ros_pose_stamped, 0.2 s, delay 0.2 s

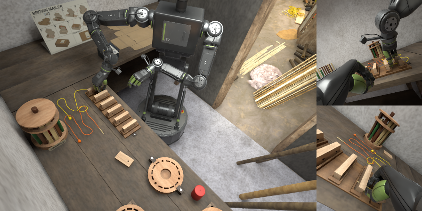R 410 -381 39, 4 5 -100, 81 -58 0, 0, tips 15 36 124, 16 53 125, 7 43 73, -10 41 65, -21 39 58. L 338 -217 76, 40 -49 -77, -77 28 -58, 0, tips 16 -41 124, 24 -50 125, 6 -50 125, -10 -41 60, -22 -40 55. Base. Camera 1202 59 1001, -63 -6 -77, -20 97 9
right_pose: {position: {x: 0.4100, y: -0.3810, z: 0.0394}, orientation: {x: -0.888, y: -0.458, z: -0.030, w: 0.014}}
right_gripper: {position: 0.0000}
right_thumb: {thumb_x: 0.0149, thumb_y: 0.0361, thumb_z: 0.1236}
right_index: {index_x: 0.0163, index_y: 0.0534, index_z: 0.1255}
right_middle: {middle_x: 0.0066, middle_y: 0.0434, middle_z: 0.0726}
right_ring: {ring_x: -0.0096, ring_y: 0.0406, ring_z: 0.0646}
right_little: {little_x: -0.0211, little_y: 0.0393, little_z: 0.0583}
left_pose: {position: {x: 0.3382, y: -0.2172, z: 0.0760}, orientation: {x: -0.497, y: 0.800, z: -0.334, w: 0.043}}
left_gripper: {position: 0.0000}
left_thumb: {thumb_x: 0.0155, thumb_y: -0.0415, thumb_z: 0.1236}
left_index: {index_x: 0.0236, index_y: -0.0503, index_z: 0.1254}
left_middle: {middle_x: 0.0059, middle_y: -0.0496, middle_z: 0.1246}
left_ring: {ring_x: -0.0096, ring_y: -0.0412, ring_z: 0.0602}
left_little: {little_x: -0.0216, little_y: -0.0401, little_z: 0.0545}
base: {forward: 0.0000, left: 0.0000, turn_left: 0.000}

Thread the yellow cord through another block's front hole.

right_pose: {position: {x: 0.4118, y: -0.3784, z: 0.0395}, orientation: {x: -0.888, y: -0.458, z: -0.034, w: 0.016}}
right_thumb: {thumb_x: 0.0150, thumb_y: 0.0369, thumb_z: 0.1233}
right_index: {index_x: 0.0161, index_y: 0.0524, index_z: 0.1251}
right_middle: {middle_x: 0.0067, middle_y: 0.0434, middle_z: 0.0723}
right_ring: {ring_x: -0.0097, ring_y: 0.0407, ring_z: 0.0645}
right_little: {little_x: -0.0215, little_y: 0.0396, little_z: 0.0588}
left_pose: {position: {x: 0.3381, y: -0.2174, z: 0.0761}, orientation: {x: -0.497, y: 0.800, z: -0.335, w: 0.043}}
left_thumb: {thumb_x: 0.0159, thumb_y: -0.0435, thumb_z: 0.1225}
left_index: {index_x: 0.0233, index_y: -0.0486, index_z: 0.1248}
left_middle: {middle_x: 0.0058, middle_y: -0.0485, middle_z: 0.1240}
left_little: {little_x: -0.0213, little_y: -0.0401, little_z: 0.0546}
base: {forward: -0.0001, left: 0.0000, turn_left: 0.000}
